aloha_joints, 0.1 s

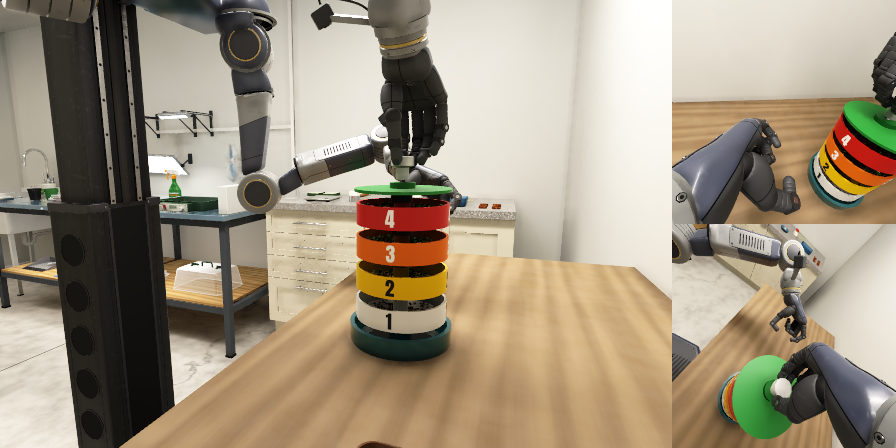R joints 25 91 -92 86 105 -61 -29, 467 3 268, -1 -12 -99, 8 99 -12, 23, tips 13 27 124, 20 65 125, 3 65 125, -12 58 122, -28 60 109. L joints 28 7 -4 100 50 -80 -4, 470 174 160, 1 -71 -71, -100 -1 0, 29, tips 16 -16 107, 16 -77 108, 6 -43 74, -10 -40 66, -22 -40 59. Torso joints 722. Base. Camera 605 -563 268, -38 91 -16, 92 38 -1
[0.480, 0.120, -0.074, 1.738, 0.880, -1.404, -0.068, 0.30, 0.016, -0.016, 0.107, 0.016, -0.077, 0.108, 0.006, -0.043, 0.074, -0.010, -0.040, 0.066, -0.022, -0.040, 0.059, 0.442, 1.587, -1.607, 1.499, 1.833, -1.065, -0.502, 0.24, 0.013, 0.027, 0.124, 0.020, 0.065, 0.125, 0.003, 0.065, 0.125, -0.012, 0.058, 0.122, -0.028, 0.060, 0.109, 0.722, 0.000, 0.000, 0.000]

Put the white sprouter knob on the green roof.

[0.480, 0.116, -0.075, 1.728, 0.881, -1.395, -0.078, 0.30, 0.016, -0.017, 0.107, 0.016, -0.077, 0.108, 0.006, -0.043, 0.074, -0.010, -0.040, 0.066, -0.021, -0.040, 0.059, 0.465, 1.661, -1.698, 1.630, 1.631, -0.913, 0.046, 0.08, 0.017, 0.056, 0.114, 0.020, 0.045, 0.118, 0.004, 0.055, 0.121, -0.012, 0.059, 0.122, -0.028, 0.061, 0.109, 0.726, 0.000, 0.000, 0.000]
